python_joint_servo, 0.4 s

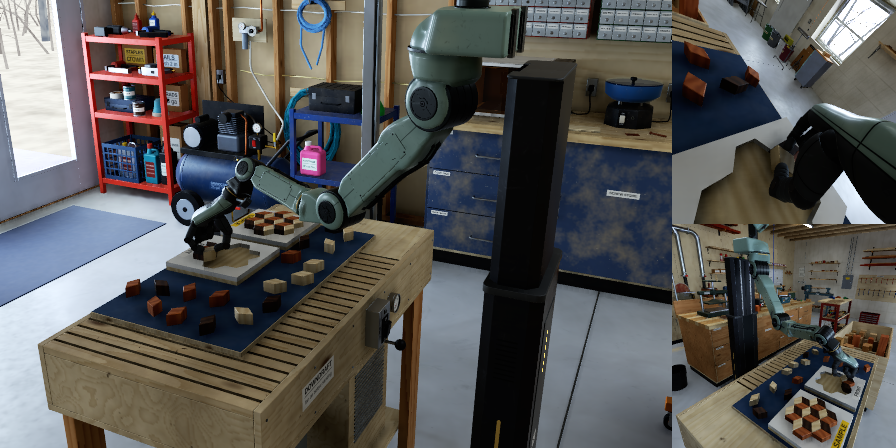R joints 20 37 62 28 -74 -50, 766 -130 57, 2 0 -100, 87 49 2, 13, tips 22 33 129, 23 77 131, 8 54 76, -13 52 68. Torso joints 750. Base. Camera -304 1361 827, 39 -85 -36, -91 -41 0
arm.servo_j([0.340, 0.652, 1.089, 0.494, -1.296, -0.879])
arm.gripper.move(0.013)
arm.move_thumb(0.022, 0.033, 0.129)
arm.move_index(0.023, 0.077, 0.131)
arm.move_middle(0.008, 0.054, 0.076)
arm.move_ring(-0.013, 0.052, 0.068)
torso.move(0.750)
base.move(0.000, 0.000, 0.000)

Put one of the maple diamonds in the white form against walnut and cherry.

arm.servo_j([0.340, 0.652, 1.084, 0.494, -1.291, -0.881])
arm.gripper.move(0.010)
arm.move_thumb(0.022, 0.034, 0.129)
arm.move_index(0.023, 0.077, 0.130)
